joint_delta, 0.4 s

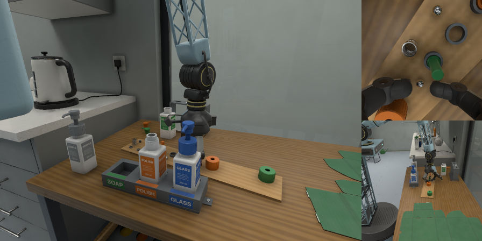R joints -3 58 -9 108 29 16 -55, 658 -52 18, 0 0 -100, 91 42 0, 23, tips 0 -25 158, 30 124 157, 0 21 160, -30 125 157. Torso joints 644. Base. Camera 130 -193 339, 89 33 -32, 35 -94 0

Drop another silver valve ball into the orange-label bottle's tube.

R502503502499500497499495t500502500i500499502m500496499r500499501 B500500500
